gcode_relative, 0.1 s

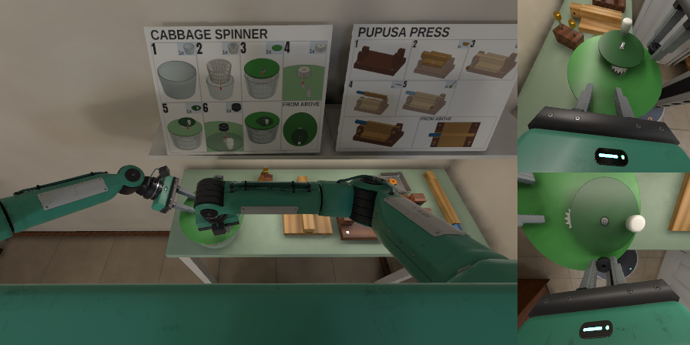R 395 113 1023, 2 0 -100, 18 -98 0, 25. L 496 223 1004, -1 -75 -66, -100 1 0, 40. Base. Head 0 54. Camera 127 2 1702, 58 0 -81, 0 -100 0

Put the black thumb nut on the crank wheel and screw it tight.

T1 G91 G1 X4.6 Y-0.1 Z13.8 A0.0 B0.0 C2.8 S0.5
